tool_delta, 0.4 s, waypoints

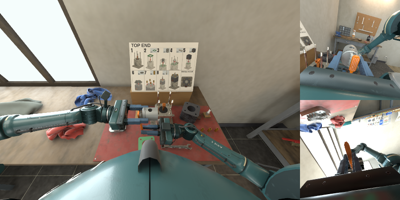R -28 420 219, -100 -7 1, -1 0 -100, 13. L -18 314 229, 100 0 0, 0 0 -100, 49. Base. Head 0 46. Camera 591, 0 72 70, 100 0 0

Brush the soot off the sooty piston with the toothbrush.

R492489500500499500487 L500500500500500500489 B500500500
